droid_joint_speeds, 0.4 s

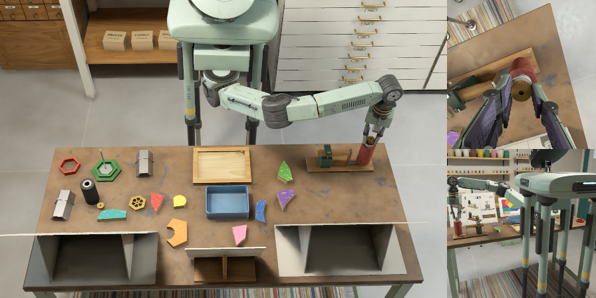R joints -31 117 -90 70 -64 99 121, 436 546 164, 0 0 -100, 31 95 0, 26. Torso joints 595. Base. Camera 1614 49 1551, -62 -2 -78, -4 100 1

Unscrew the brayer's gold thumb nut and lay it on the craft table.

[0.00, -0.05, 0.07, 0.00, -0.07, 0.04, -0.63, 0.84, 0.000, 0.000, 0.000, 0.000]
